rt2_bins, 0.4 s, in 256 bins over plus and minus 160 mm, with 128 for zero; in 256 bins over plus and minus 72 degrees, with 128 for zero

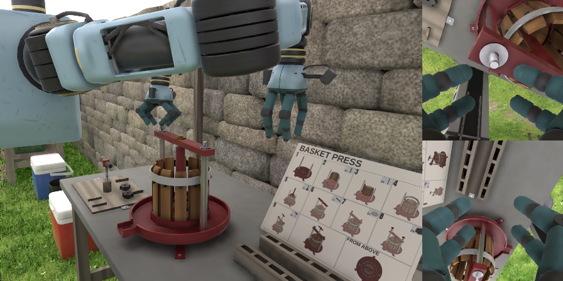R 464 -327 371, 0 0 -100, -94 -34 0, 44, tips 18 -30 131, 19 30 131, -19 30 131, -19 -29 131. L 405 152 302, -13 -11 -98, 50 -87 3, 36, tips 19 26 111, 19 -26 110, -19 -26 110, -19 26 111. Base. Camera -33 -768 493, 56 80 -22, 82 -57 3

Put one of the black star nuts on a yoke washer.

0 128 128 128 128 128 128 154 128 128 128 128 128 128 128 128 128 128 128 128 128 128 142 128 128 128 171 128 128 128 128 128 128 128 128 128 128 128 128 128 128 128
